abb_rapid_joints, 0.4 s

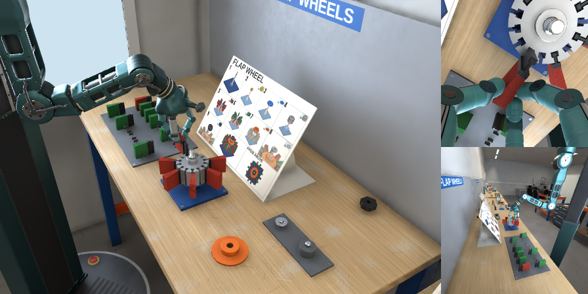R joints -33 -5 116 15 -69 159, 351 212 132, 5 6 -100, -59 -81 -7, 11, tips 0 -20 153, 9 5 151, -10 6 151. Torso joints 831. Base. Camera 833 -650 765, -31 77 -56, 93 37 0
MoveAbsJ [-32.8,-5.3,116.1,15.5,-69.3,158.9], vmax, fine, tool0;
g_MoveTo 11.3;
Set_thumb [0.0,-20.3,152.7];
Set_index [8.9,5.2,150.8];
Set_middle [-9.7,5.6,150.7];
Set_torso [831.5];
Set_base [0.0,0.0,0.0];

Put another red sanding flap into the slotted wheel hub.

MoveAbsJ [-32.3,-5.6,112.8,16.8,-66.6,156.6], vmax, fine, tool0;
g_MoveTo 0.0;
Set_thumb [0.0,-5.4,145.7];
Set_index [6.0,-2.8,147.7];
Set_middle [-6.7,-4.4,147.3];
Set_base [0.1,0.0,0.0];
